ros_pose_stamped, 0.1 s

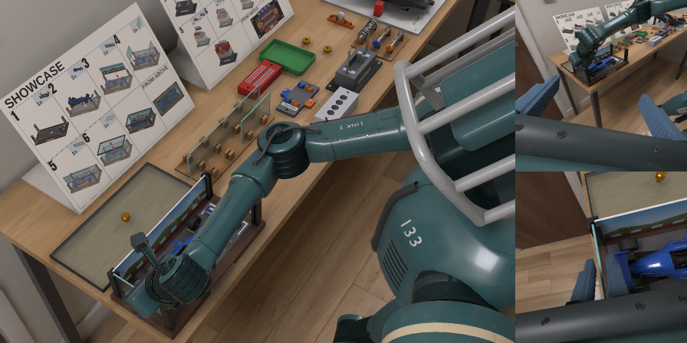R 571 71 91, 59 -22 -77, -35 -94 0, 16. L 266 365 282, 47 -84 -26, -87 -40 -30, 110. Base. Camera 207 585 1109, 16 -63 -76, -97 -23 -1
right_pose: {position: {x: 0.5714, y: 0.0712, z: 0.0909}, orientation: {x: 0.927, y: -0.167, z: 0.331, w: 0.058}}
right_gripper: {position: 0.0161}
left_pose: {position: {x: 0.2664, y: 0.3649, z: 0.2817}, orientation: {x: 0.613, y: -0.502, z: 0.568, w: 0.223}}
left_gripper: {position: 0.1100}
base: {forward: 0.0000, left: 0.0000, turn_left: 0.000}

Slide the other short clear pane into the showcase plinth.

right_pose: {position: {x: 0.5711, y: 0.0701, z: 0.1069}, orientation: {x: 0.927, y: -0.167, z: 0.331, w: 0.058}}
